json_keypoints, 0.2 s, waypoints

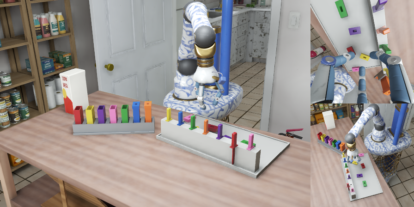R 445 313 1132, -7 2 -100, 59 -80 -6, 43, tips 0 -29 146, 26 14 146, -26 14 147. Base. Camera 1478 846 1611, -74 -55 -38, -59 81 -4
{"arm": {"points": [453.9, 311.0, 1252.1, 426.8, 338.4, 1134.2, 464.0, 287.7, 1130.6], "thumb": [0.0, -29.2, 146.3], "index": [25.7, 14.4, 146.2], "middle": [-26.0, 14.5, 146.9]}, "base": [0.0, 0.0, 0.000]}

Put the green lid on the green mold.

{"arm": {"points": [442.3, 414.2, 1232.1, 410.2, 436.8, 1114.4, 455.8, 393.7, 1110.5], "thumb": [0.0, -29.3, 146.3], "index": [25.9, 14.4, 146.2], "middle": [-25.9, 14.3, 147.0]}}
